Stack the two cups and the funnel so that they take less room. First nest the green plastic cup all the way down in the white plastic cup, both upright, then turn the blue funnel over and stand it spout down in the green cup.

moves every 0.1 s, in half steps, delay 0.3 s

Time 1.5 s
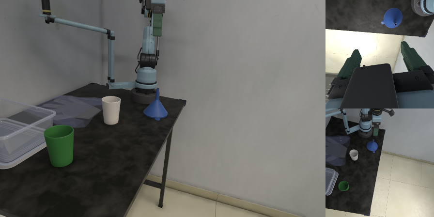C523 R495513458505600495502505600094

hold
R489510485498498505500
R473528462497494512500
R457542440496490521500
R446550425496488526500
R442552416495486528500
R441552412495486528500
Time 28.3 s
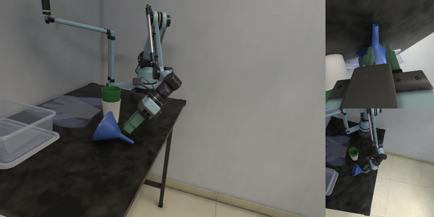C523 R476586406440575473517479404029

R462450514493472475500
R460456513495472474500
R457462512495470474500
R458468509493472475500
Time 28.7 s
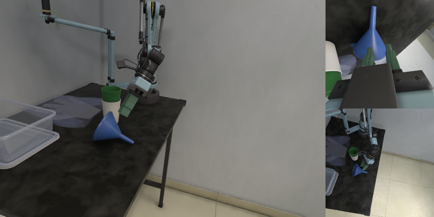C523 R471574409461583460531471410029

R461478506493472475500
R466488502493472475500
R472500495493472475500
R478510490494472476500
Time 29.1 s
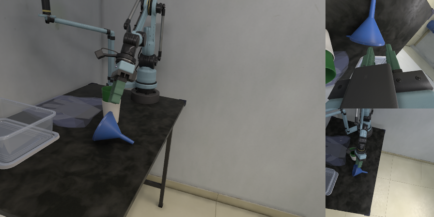C523 R463566411486586452542461418029

R488520483495474478500
R497530477496478480500
R504538474496484486500
R509540475499490492500
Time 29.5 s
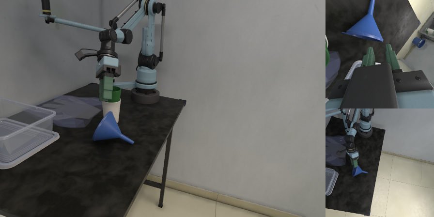C523 R457565410511584448549449429029

R506526484
R504510494
hold
hold
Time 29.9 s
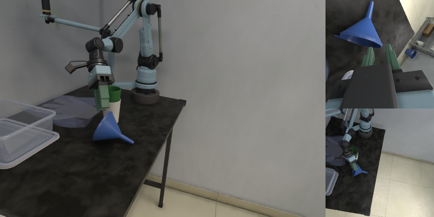C523 R457572406526581448552442437029

hold
R503514488499500498500
R507528475
R509534470
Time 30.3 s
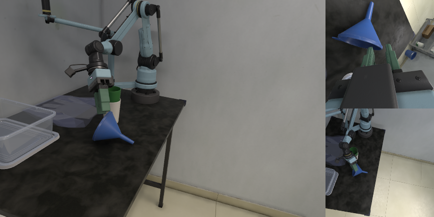C523 R458573405527581448552442437029

R509532475500498500500
R509528481
R507522486
R503512492
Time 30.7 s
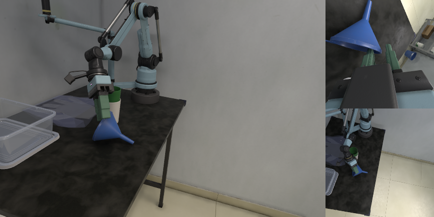C523 R459579400528581448551442437029

hold
hold
hold
R500500500500500500472
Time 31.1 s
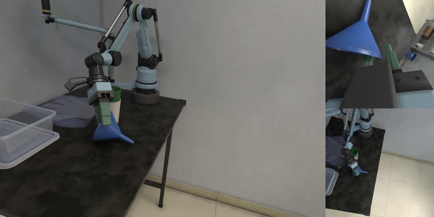C523 R460582398528581448552442437029

hold
hold
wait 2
R500500500
hold
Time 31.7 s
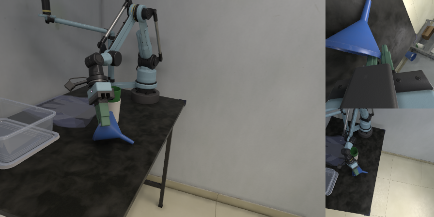C523 R460582398528581448552442437011

hold
R501468502500498511500
R502434506502496521500
R506410513503494532500
R507404517502494536500
R510402524501494539500
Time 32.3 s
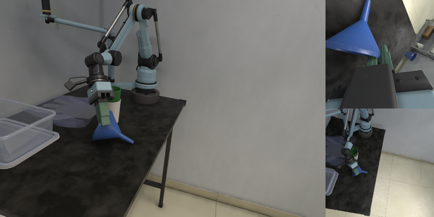C523 R460580398527581448553443438010

R512402528501494539500
R512404534501494539500
R511406536501494539500
R509410542501494539500
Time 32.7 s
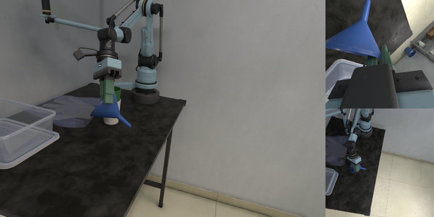C523 R461561401508587451568459439010

R508414544501492539500
R507422547501492539500
R506432550501494539500
R503444553501494539500
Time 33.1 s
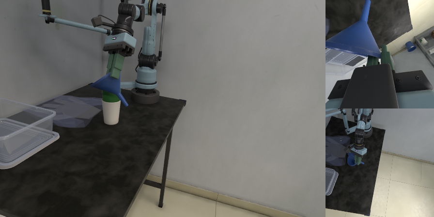C523 R464542409487587452579480442010

R499460553501494539500
R497482554503494538500
R496498552502494536500
R494516546503494533500
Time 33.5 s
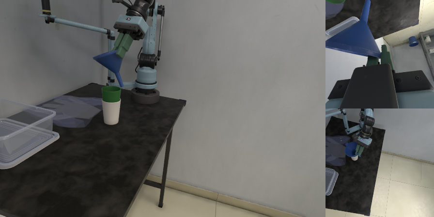C523 R465529418469582452584500445010

R492530538502496530500
R495542528502496521500
R495546519500498511500
R498532510
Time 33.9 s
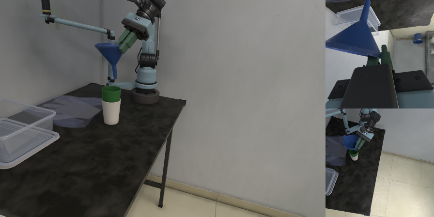C523 R464526428451572451583522450010

hold
hold
hold
hold
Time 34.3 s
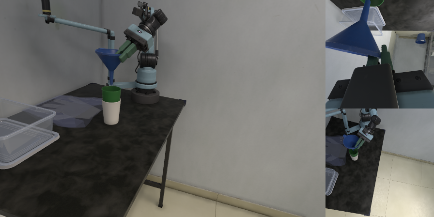C523 R463534434443565450581533451010

R500534500
R498568501
R498584501
R500580500
R500572500
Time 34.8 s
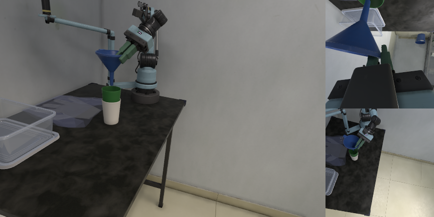C523 R463537434443565450581533451010

R501560502
R501542502
R500528500
R500516500
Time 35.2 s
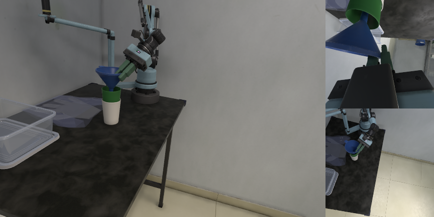C523 R463553434443565450581533451010

hold
hold
hold
R500500500500500500520
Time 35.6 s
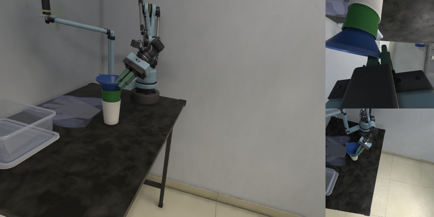C523 R463559434443565450581533451010

hold
hold
hold
hold
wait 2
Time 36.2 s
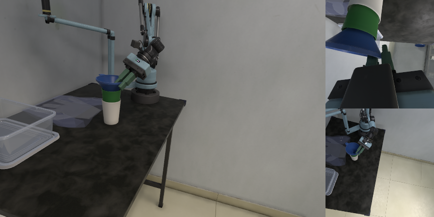C523 R463560434443565450581533451020

hold
R514482513500500500540
R531462526500500500540
R538442534500500500540
R538430532500500500540
R532426528500500500540
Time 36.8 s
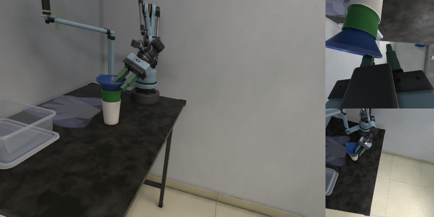C523 R464558434443565450581533451030

R525430522500500500540
R518438516500500500535
R514448513
R508470509
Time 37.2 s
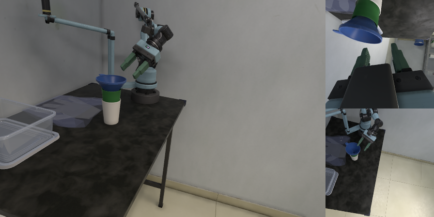C523 R471545441443566450581533452059

R503488503
R500498500
hold
hold
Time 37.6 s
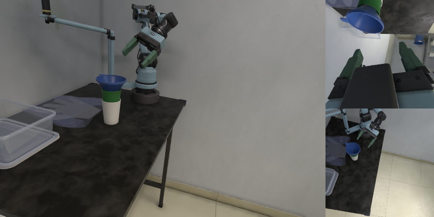C523 R474535444444566450581533452086

hold
hold
hold
hold
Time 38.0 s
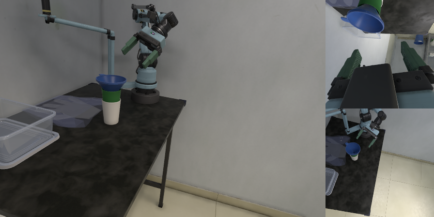C523 R475535444443566450581533452094

hold
hold
hold
hold
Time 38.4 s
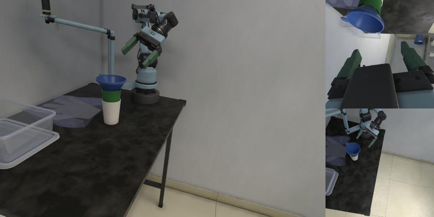C523 R475535444443566450581533452094

done
